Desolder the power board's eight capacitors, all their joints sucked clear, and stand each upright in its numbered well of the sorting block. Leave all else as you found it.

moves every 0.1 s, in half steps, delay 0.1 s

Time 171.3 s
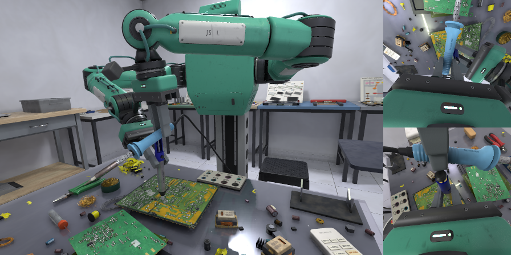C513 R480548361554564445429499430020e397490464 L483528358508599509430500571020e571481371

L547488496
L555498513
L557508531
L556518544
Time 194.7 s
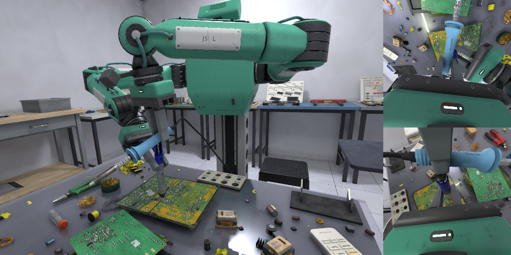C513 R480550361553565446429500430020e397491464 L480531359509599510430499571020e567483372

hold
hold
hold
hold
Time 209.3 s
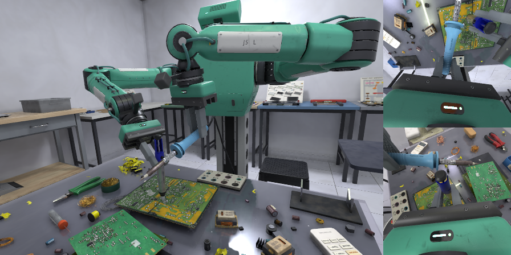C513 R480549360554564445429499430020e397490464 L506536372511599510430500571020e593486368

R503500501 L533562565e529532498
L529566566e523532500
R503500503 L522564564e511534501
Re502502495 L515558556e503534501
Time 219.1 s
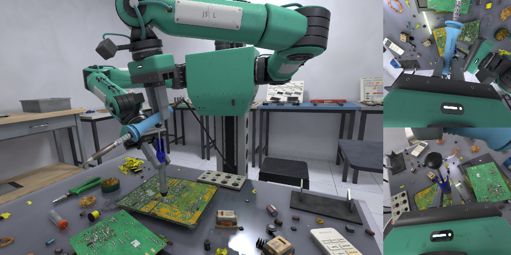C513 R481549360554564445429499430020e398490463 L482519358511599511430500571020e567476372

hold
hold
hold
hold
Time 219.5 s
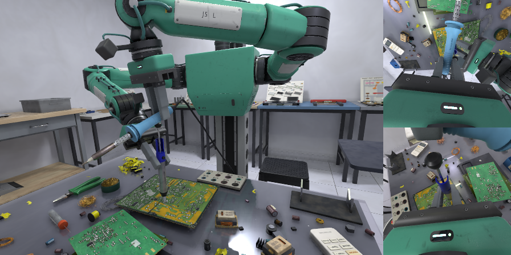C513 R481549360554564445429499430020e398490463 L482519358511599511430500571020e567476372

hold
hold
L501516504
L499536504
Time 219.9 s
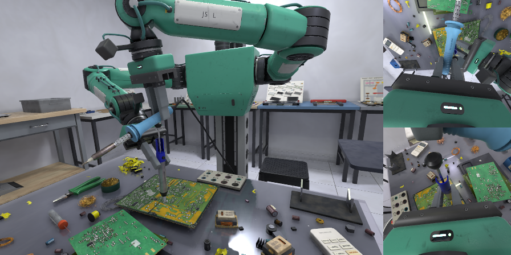C513 R481549360554564445429499430020e398490463 L482520359511599511430500571020e567477372

R501498502 L501546502
L501546502
L503548503
L503544503
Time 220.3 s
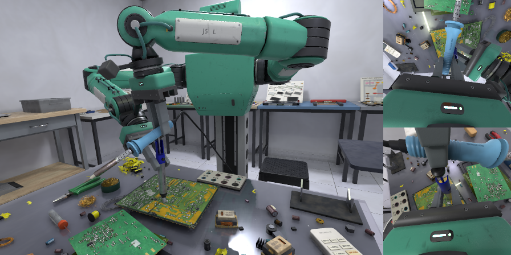C513 R481550360553565445429499430020e398490463 L482529359510599511430500571020e567482372

L503530503
hold
hold
hold
L503500503
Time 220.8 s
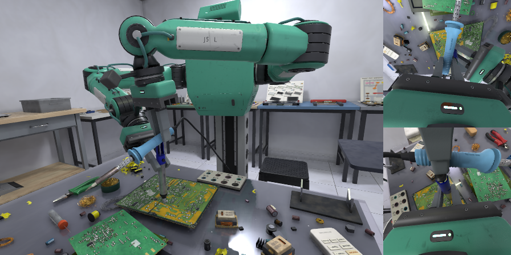C513 R481551360553565446429500430020e398490463 L482531358510599511430499571020e568484371

L504486501
L513480500
L523480498e514490497
L537484496e528486495
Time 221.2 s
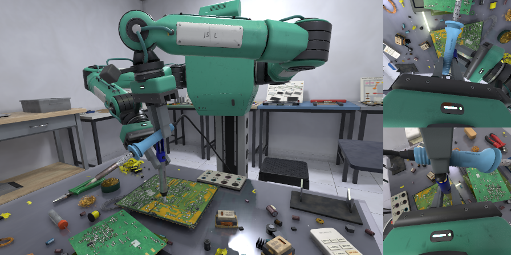C513 R481548360554564445429498430020e398489463 L483528358511599511430500571020e569482371

L546488497e537496491
L553498513e549506489
R501500502 L555508532e554508490
R499502504 L554518545
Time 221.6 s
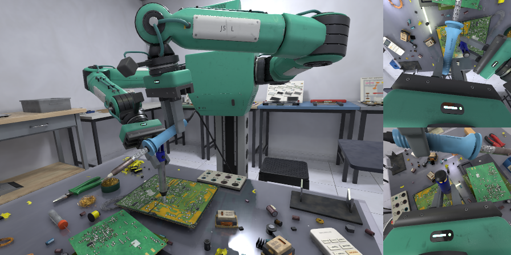C513 R481549360554564445429499430020e397490464 L493527360511599510430500571020e581481369

L552524552
L549536555
R499498503 L545548556
L538558561
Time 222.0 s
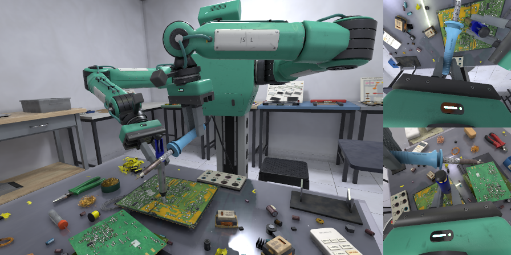C513 R480549360554564445429499430020e397490464 L504534371511599510430500571020e592486368

R499500503 L530562564e525532498
L525566567e519528500
L520562565
R499498504 L513556557
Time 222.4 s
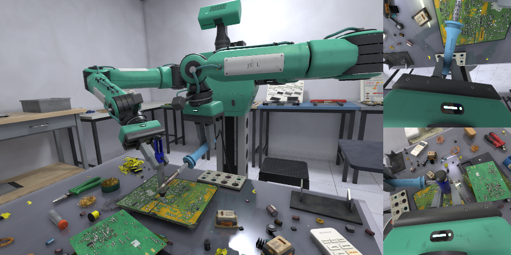C513 R480549361554564445429499430020e397491464 L510549384511599510430500571020e597493368

L506548549
L500538536
L496530527
L493520517
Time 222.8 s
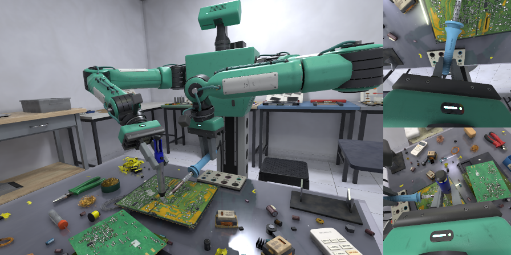C513 R480549361554564445429499430020e397491464 L511559394511599511430500571020e595499368

L493512509
L495506504
hold
L501498502
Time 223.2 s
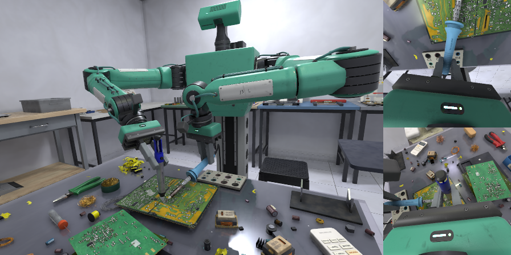C513 R480549361554564445429499430020e397491464 L509562395511599511430500571020e594500368

hold
hold
hold
L501500502
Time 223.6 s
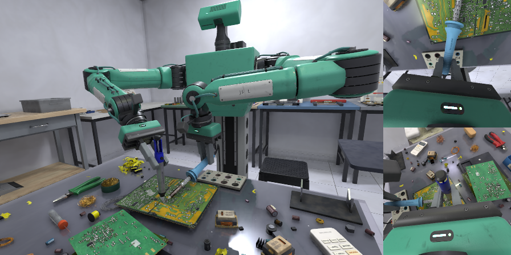C513 R480549361554564445429499430020e397491464 L509562395511599511430500571020e594500368

L499502503
L501504502
L503504501
L503502503
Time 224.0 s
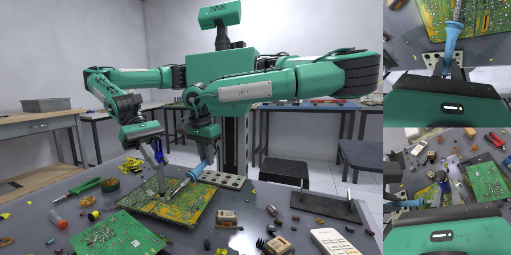C513 R480549361554564445429499430020e397491464 L509563395511599511430500571020e594501368

hold
hold
hold
hold
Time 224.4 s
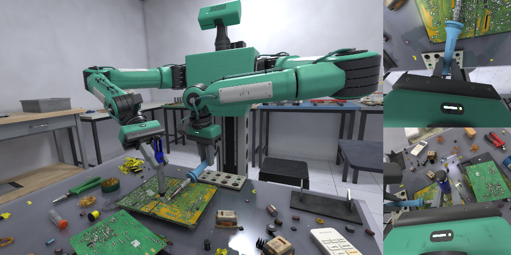C513 R480549361554564445429499430020e397491464 L509564395511599510430500571020e594501368

hold
hold
hold
hold
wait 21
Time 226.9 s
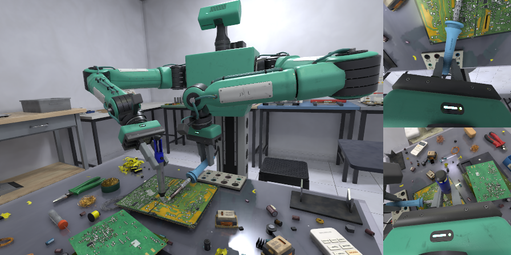C513 R480549361554564445429499430020e397491464 L509564395511599510430500571020e594501368

hold
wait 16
L502496499
L511476483
L520456466
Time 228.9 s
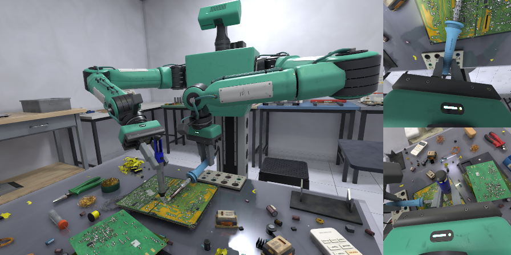C513 R480550361554564445429499430020e397491464 L510562394511599511430500571020e595500368

R506504506 L510444450
R510510509 L494444441
R507510508 L476444436e480464498
R502508506 L464448438
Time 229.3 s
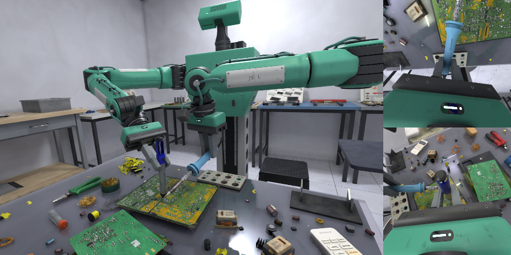C513 R481551362554564445429499430020e397491464 L510550381511599511430500571020e596493368

R501504504 L458452445
R501502502 L458460457
L464476474
L473492488
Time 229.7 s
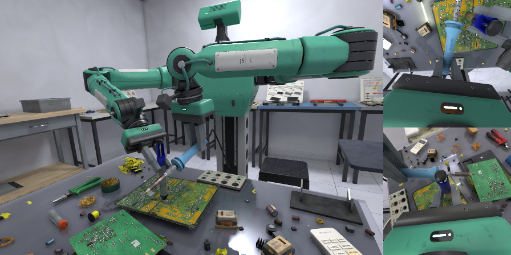C513 R481552362554564445429499430020e397491464 L501542371511599511430500571020e588489368

L478498503
L482498515
L490498514
hold
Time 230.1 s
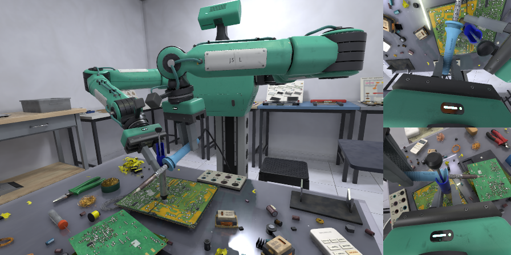C513 R480552362554564445429499430020e397491464 L497542372511599510429501571020e584489368

hold
hold
hold
R504496501 L503474490
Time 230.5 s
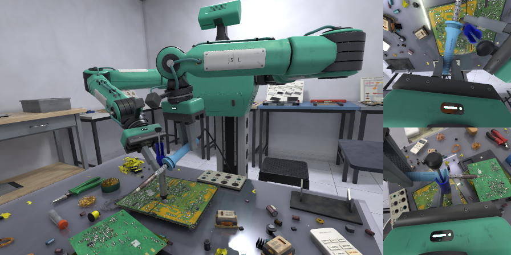C513 R480552362554564445429499430020e397491465 L497542372511599510429501570020e584489368

R504492501e502492495 L502450476
R504488499 L492436465
R499486498 L482432460
R495486498 L465428455
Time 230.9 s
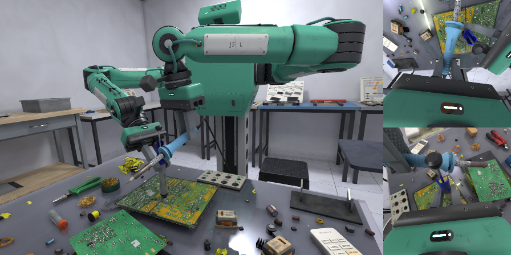C513 R481551361554564445429499430020e397490464 L495530365511599511430500571020e581483369

R494486496 L450428454e438462515
L442446472e426466519
R501496502 L443474494
L463506504
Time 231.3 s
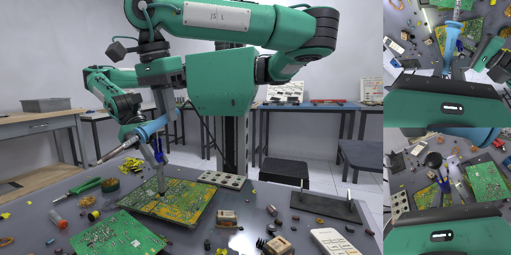C513 R480549361554564445429499430020e397490464 L483519359511599511430500571020e567477372

L487532505
L501546502
L504548501
L503548503
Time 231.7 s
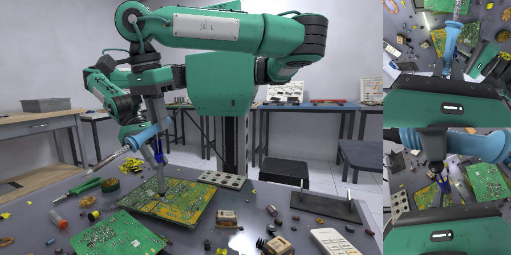C513 R480550361554564445429499430020e397490464 L481527359511599511430500571020e566481372

L503544503
L503530503
hold
hold
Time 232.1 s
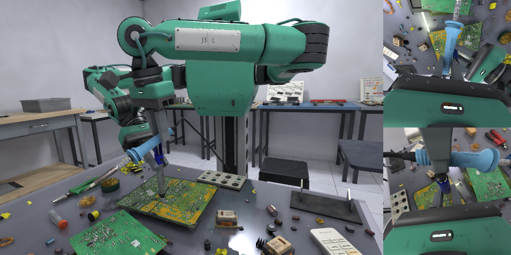C513 R480550361554565446429500430020e397490464 L481531359510599511430499571020e567484372

hold
hold
hold
hold
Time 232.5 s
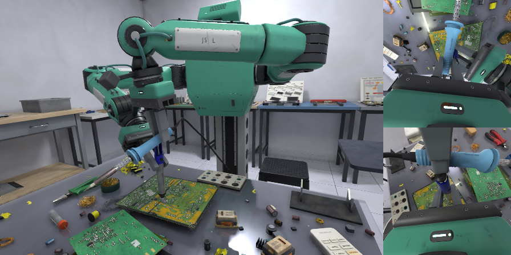C513 R480550361554565446429500430020e397490464 L481531359510599511430499571020e567484372

hold
hold
hold
hold
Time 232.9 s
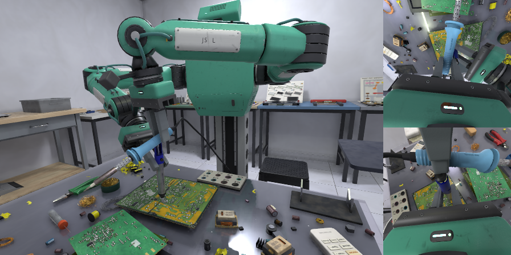C513 R480550361554565446429500430020e397490464 L481531359510599511430499571020e567484372

hold
hold
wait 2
L503494503e492490503
L507480502
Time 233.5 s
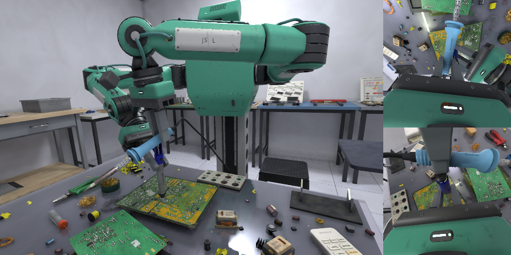C513 R480550361554565446429500430020e397490464 L481531359510599511430499571020e567483372

R501490502 L516476499
L530478496
R498502501 L543484496
R497500499 L551492499
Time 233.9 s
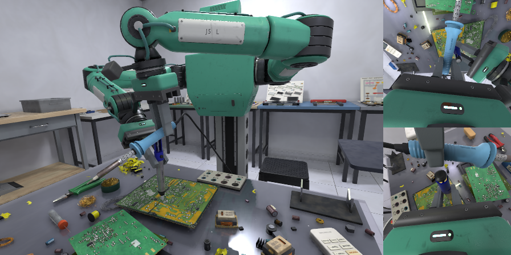C513 R480549360554564445429499430020e397490464 L485527358511599510430500571020e572480371

R497498497 L555502517
R496498495 L555512536
R496498495 L552526548
R494498496 L547540551e549520494
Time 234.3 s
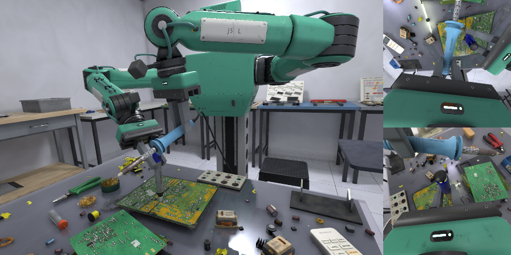C513 R478548359554564445429499430020e397491464 L497529363511599510430500571020e585483369

R492500494 L540552554e543522496
R491500493 L535562558
R494502494 L528572562
R496502495 L520576565
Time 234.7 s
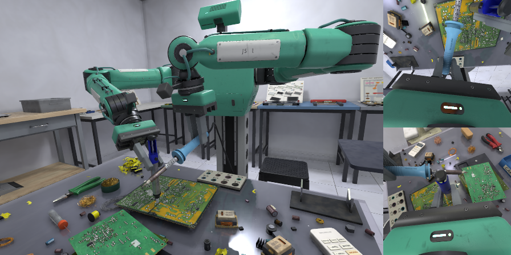C513 R477549357554564445429499430020e397492464 L505542374511599510430500571020e593489368

R496500495 L513570563
R497500497 L508558554
L502548544
L497538535
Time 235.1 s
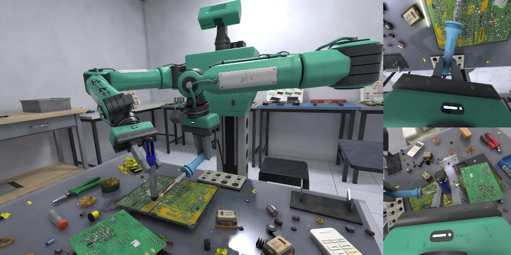C513 R476549356554564445429499430020e397493464 L507557387511599511430500571020e593497368

R501498502 L493526522
L491516511e485504501
L495508504
hold
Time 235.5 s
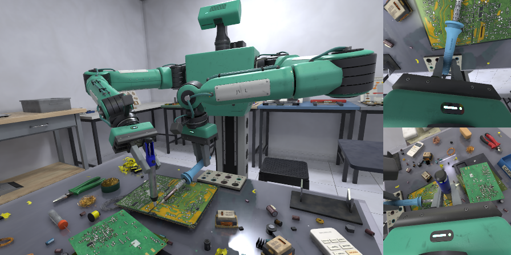C513 R475550356554564445429499430020e397493464 L505562391511599511430500571020e590499368

hold
hold
hold
hold
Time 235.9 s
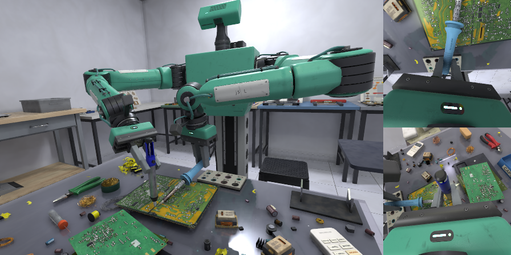C513 R476550356554564445429499430020e397493464 L505563391511599511430500571020e591499368

L498498501
L498502501
L499504503
L501504504
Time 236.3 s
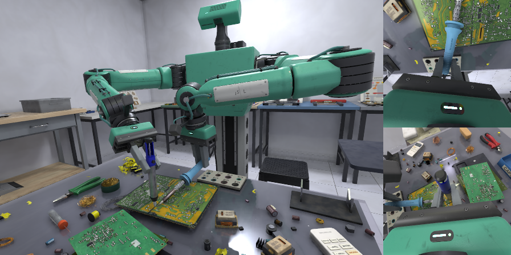C513 R475550356554564445429499430020e397493464 L505563390511599511430500571020e590500368

hold
hold
hold
hold
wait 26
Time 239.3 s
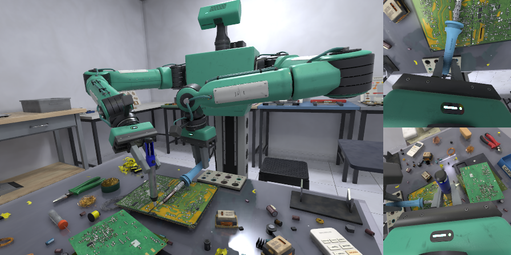C513 R475550356554564445429499430020e397493464 L505564391511599511430500571020e590500368

hold
hold
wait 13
L504494499
L513476483
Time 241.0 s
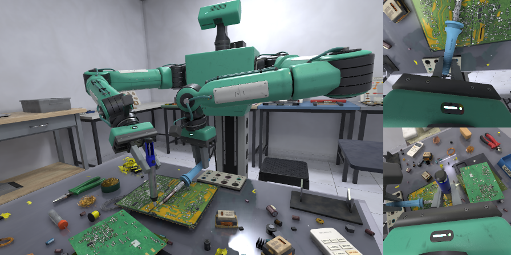C513 R475550356554564445429499430020e397493464 L505563391511599511430500571020e590500368

L520456466
R506504506 L510446450
R508510512 L492444441
R505510509 L474444437
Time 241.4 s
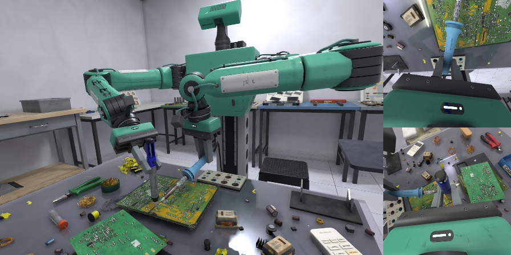C513 R476551357554564445429499430020e397493464 L507553380511599511430500571020e594494368

R501506504 L465446440
R501504502 L458450447
L458460457e453478504
L463476473e457486504
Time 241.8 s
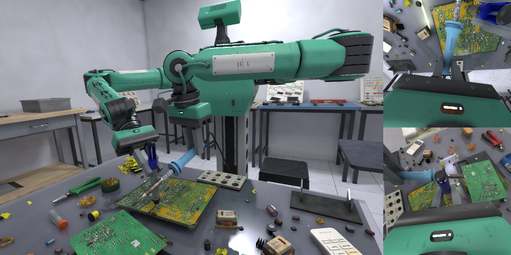C513 R476552357554564445429499430020e397494464 L498543368511599511430500571020e585489368

L470492487e463494504
L478500503
L482496515
L490496514
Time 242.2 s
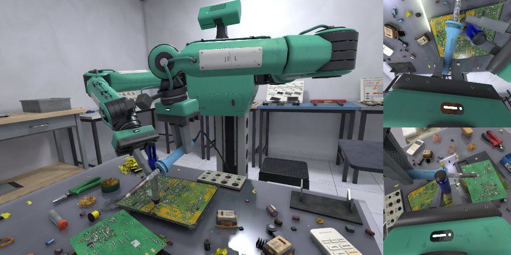C513 R476552357554564445429499430020e397494464 L493542367511599511429500571020e580488369

hold
hold
hold
hold
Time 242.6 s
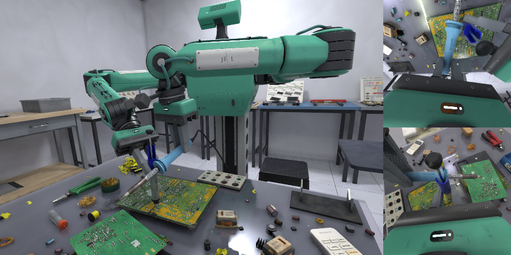C513 R476552357554564445429499430020e397494464 L492542368512599510429501570020e579488369

R504496501 L503474490
R504492501 L502450476
R504488499 L493436467
R499488498 L480434460
